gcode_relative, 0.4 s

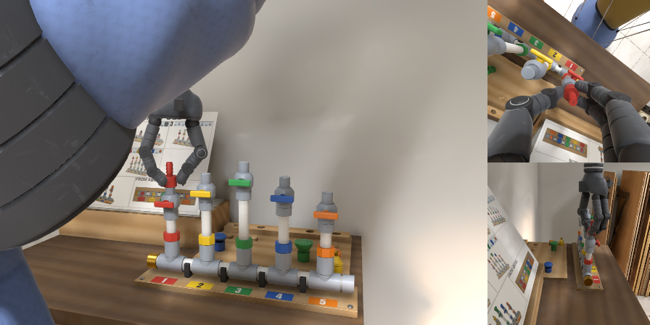R 535 40 1041, -7 3 -100, -68 73 7, 16, tips 0 -19 176, 15 20 178, -15 21 177. Camera -35 -471 1168, 85 51 -14, 51 -86 -1

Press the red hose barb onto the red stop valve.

G91 G1 X1.2 Y-0.1 Z-3.7 A0.0 B0.0 C0.0 S0.6
M100 (thumb) 0.0 19.0 -11.7
M100 (index) 0.0 -14.9 -8.1
M100 (middle) 0.0 -15.0 -7.4
